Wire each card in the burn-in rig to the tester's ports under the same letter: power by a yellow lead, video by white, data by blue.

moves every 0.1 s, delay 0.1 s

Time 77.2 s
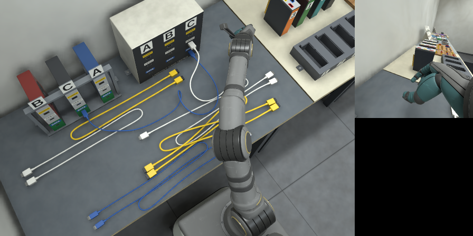C568 R553744431467578553584498555017t513518604i513560605m506536562e535700313

hold
hold
hold
R497500496
R492500491500498500500
R484500482500495500500
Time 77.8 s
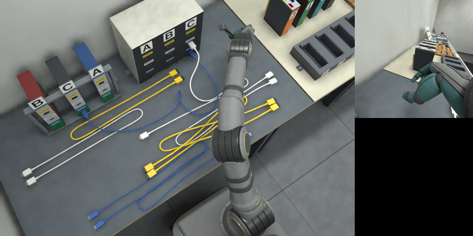C568 R552744430467578553584498555017t513518604i513560605m506536562e534700313

R476499474500491500500
R469499465500486500500
R463500459500481500500
R460500455500477501500
R458500454499475501500
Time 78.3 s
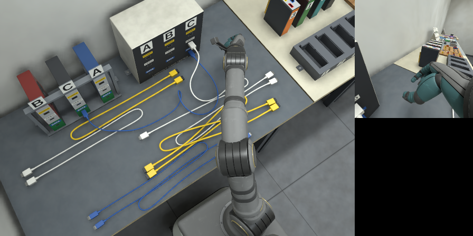C568 R541744418459578547574497567017t513518604i513560605m506536562e536693302

R458499453499475501500
R458499454499475501500
R458499454500475501500
R458499455500474501500
R458499455500475500500
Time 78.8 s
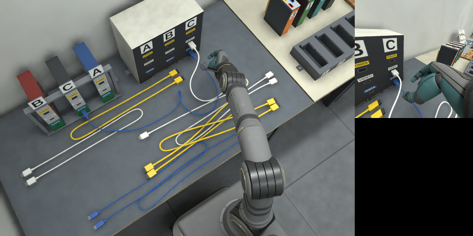C568 R524744399445578531547498588017t513518604i513560605m506536562e548686288

R458499456499475500500
R458499456499475500500
R458499456499475501500
R458499455499475501500
R458500456499475501500
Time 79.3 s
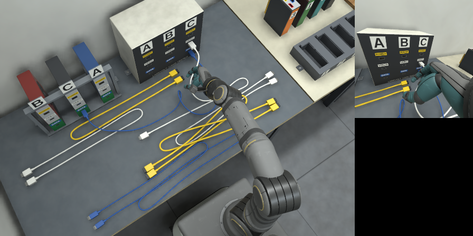C568 R507744381438578510514499599017t513518604i513560605m506536562e555684279

R458500456499475501500
R459502457499475501500
R462507460500475501500
R466516465499475500500
R472529472499475500500
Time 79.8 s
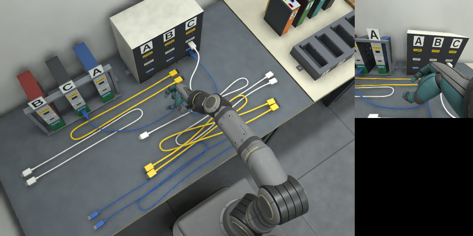C568 R491745362437577488480499598017t513518604i513560605m506536562e558684276

R478539479499476500500
R484544485500479501500
R488542490500483501500
R493534494500489501500
R496524496500493500500
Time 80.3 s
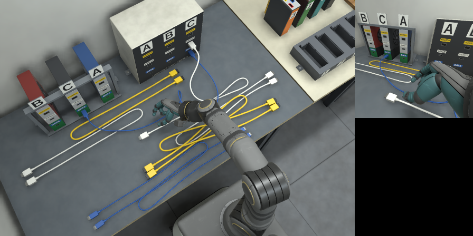C568 R483760354443577469453500588017t513518604i513560605m506536562e550685284

R498513498
hold
hold
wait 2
R497506498t500502500i500497500
R493513495t501511498i502489498m500500498
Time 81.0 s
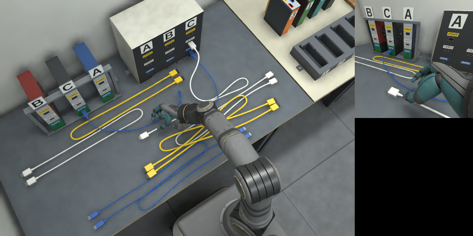C568 R482765353445577467449500586017t513518604i513560605m506536562e545686287

R487522492t500503500i500496500m499500500
R483527489500499500500t500499500i500502500
R482528489m500500501
R483526490
R487519492
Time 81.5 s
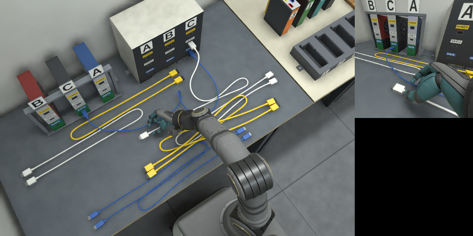C568 R478773350445577467448500586013t513521604i513557605m505536562e541687290

R491513494
R495507497
hold
hold
Rt500505499i500495499
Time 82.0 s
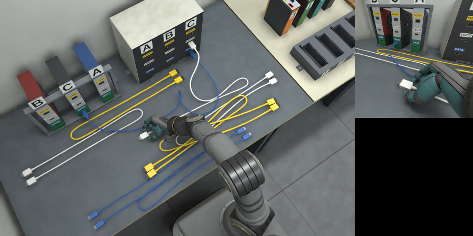C568 R474778348445577467448500586015t513520604i513559605m505536562e537688292

Rt501515496i502486496m500500498
Rt502525492i503476492m500500497
Rt502522492i503480492
Rt501513496i502487496m500500497
Rt500508498i502492498m500500497
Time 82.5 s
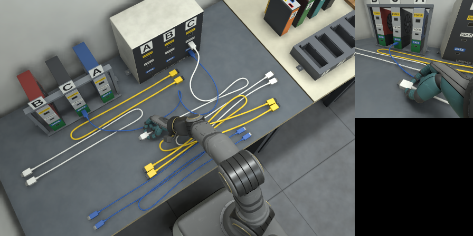C568 R474778348445577467448500586006t514526603i513553604m506536559e537688292

hold
Rm500500497
Rt500510498i501489497
hold
Rm500500498
R500499500
